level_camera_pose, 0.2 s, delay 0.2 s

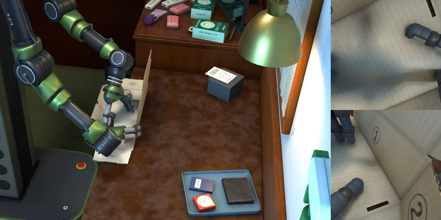R -82 1228 1467, 57 36 74, 82 -32 -47, 58, tips 0 -38 145, 12 37 146, -12 38 147. L -136 1238 1545, 14 99 -8, -60 2 -80, 126, tips 0 76 146, 12 -74 146, -12 -75 147. Base. Camera 1955, 3 61 79, 100 -4 0
R480807617557536574582468453058t500500500i500500500m500500500 L466809636514599492440502420126t500500500i500500500m500500500 B500500500

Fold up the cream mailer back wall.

R480809617558537573581466453059t500496501i500493500 L464794645524595481430503429126t500498500m500505501
